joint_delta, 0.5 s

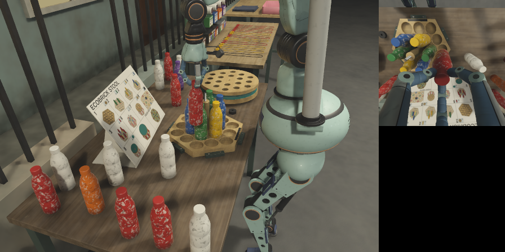R joints -30 4 123 -5 47 -28, 316 178 310, 0 -1 -100, 49 87 0, 24, tips 0 -20 145, 18 11 145, -17 10 145. Torso joints 298. Base. Camera 5 1070 724, 30 -79 -54, -94 -33 -4

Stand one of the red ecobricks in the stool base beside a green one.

R509612551481337517485t500514493i483490490m517490491
